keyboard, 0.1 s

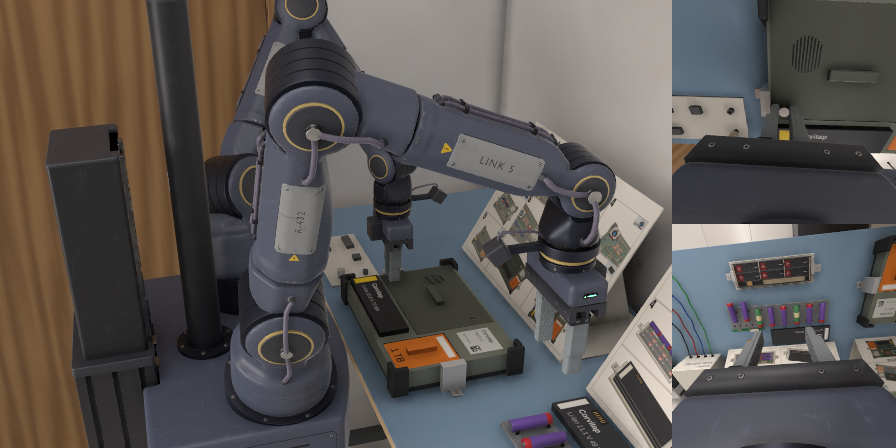R 254 603 849, 0 100 0, -25 0 97, 60. L 83 784 1356, 0 100 0, 20 0 -98, 14. Base. Camera 845, -1 45 89, 100 3 0

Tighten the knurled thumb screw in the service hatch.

L> z15
